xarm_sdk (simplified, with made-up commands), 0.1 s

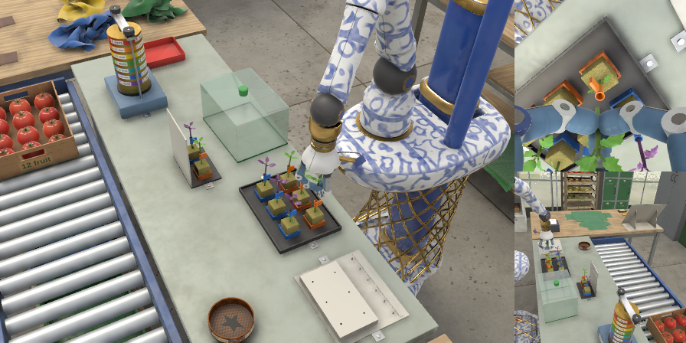R 360 137 131, 0 0 -100, 93 38 0, 0, tips 0 -10 132, 6 3 133, -6 4 133. Base. Camera 909 907 1105, -32 -64 -70, -90 44 0
arm.set_servo_cartesian([360.3, 137.1, 130.7, 179.7, 0.0, 112.1])
arm.set_gripper_position(0)
arm.move_thumb(0.0, -10.0, 132.3)
arm.move_index(5.5, 3.4, 133.5)
arm.move_middle(-6.5, 3.6, 133.0)
base.move(0.0, 0.0, 0.0)

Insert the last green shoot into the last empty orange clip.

arm.set_servo_cartesian([361.7, 137.8, 124.5, 179.4, -0.4, 111.6])
arm.set_gripper_position(1)
arm.move_thumb(0.0, -8.3, 131.1)
arm.move_index(1.6, 1.6, 131.1)
arm.move_middle(-2.9, 1.8, 130.8)
base.move(0.1, 0.0, 0.0)
